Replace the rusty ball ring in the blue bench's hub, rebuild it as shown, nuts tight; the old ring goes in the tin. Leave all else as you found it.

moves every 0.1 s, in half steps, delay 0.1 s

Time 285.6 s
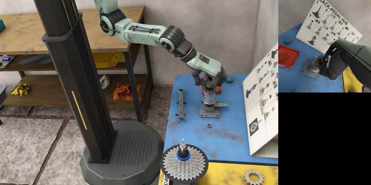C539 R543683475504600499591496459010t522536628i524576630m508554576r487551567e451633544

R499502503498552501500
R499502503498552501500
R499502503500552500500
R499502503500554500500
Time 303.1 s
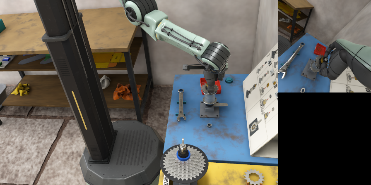C539 R545683476501600504532496595010t522535628i527575630m508553585r487548575e485607504

R496502500499574498500m500500496r500501497
R497502499499574498500i503480489m500500496r500501497
R497502499500574500500
R497502499500574500500m500500497r500501497
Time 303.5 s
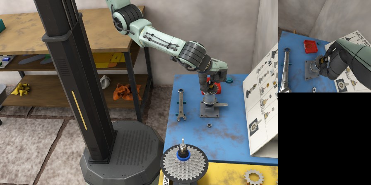C539 R544683475503600503577496563009t522535629i525575631m508553579r487549571e471620515

R496502500497574499500
R496502502498576501500m500501498r500501498
R496502502500574500500m500501498r500501498
R496502502500570500500
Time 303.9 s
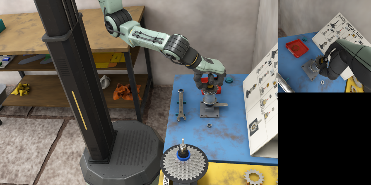C539 R544683475504600501600496505010t522536629i525575631m508554576r487551568e457630534

R497502504498566501500
R497502504498560501500
R499502503498556501500
R499502503498554501500
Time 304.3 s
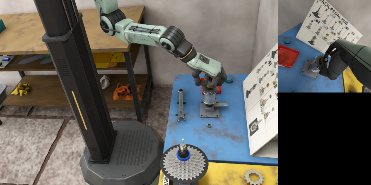C539 R543683475504600499593496464010t522536629i525575631m508554575r487551567e452633542

R499502503498554501500
R499502503498554501500
R499502503499552503500
R499502503501552502500
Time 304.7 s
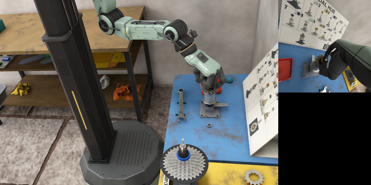C539 R543683475504600497571495429010t522536629i525575631m508554575r487551567e449634547

R500502504500554500500
R500502504499556503500t504521489r500501500
R502502504499558503500
R502502504501560502500
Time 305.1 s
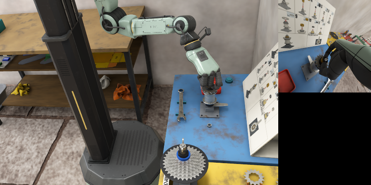C539 R542683475502600496530496405010t522536629i525575631m508554575r487552567e453633547

R502502504501566502500
R502502504501570502500
R502502504501574502500
R504502503501574502500
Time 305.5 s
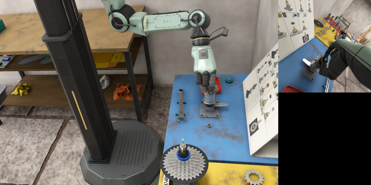C539 R542684476501600496485496401010t523536629i525575631m508554575r487552567e462631545

R504502503501568502500
R503502501502556504500
R503502501502542504500t504521490
R503502501501528502500
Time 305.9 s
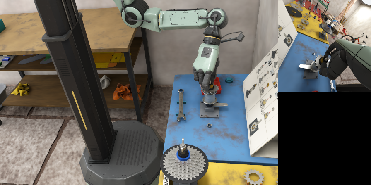C539 R542684476498600496439495421010t523536629i525575631m508554575r487552567e480624539

R502500499502514499500
hold
R502502499501500502500
hold
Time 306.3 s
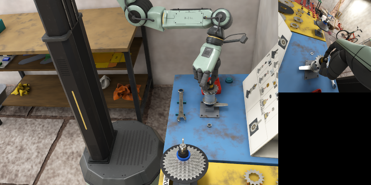C539 R542683476498600496434496425010t523536629i525575631m508554575r487552567e482623538

hold
R502502499500504500500
R502502499500510500500
R502502499501516502500
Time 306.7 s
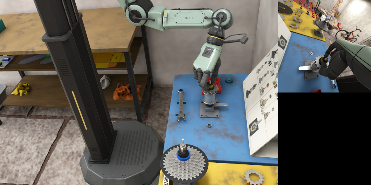C539 R542683476498600496432496427010t523536629i525575631m508554575r487552567e482623538

R502502499503522501500
R502502499502524499500
R502502499500524500500
R502502499500524500500
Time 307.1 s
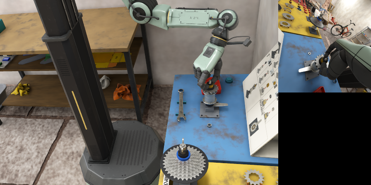C539 R542684477497600497420496441010t523536629i525575631m508554575r487552567e488619534

R502502499500526500500
R502502499500526500500
R502502499502524499500t505521490
R502502499503522501500
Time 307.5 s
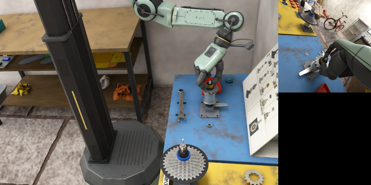C539 R542684477497600497411496455010t523536629i525575631m508554575r487552567e492615532

R502502499501520502500
R501502497500514500500
hold
hold
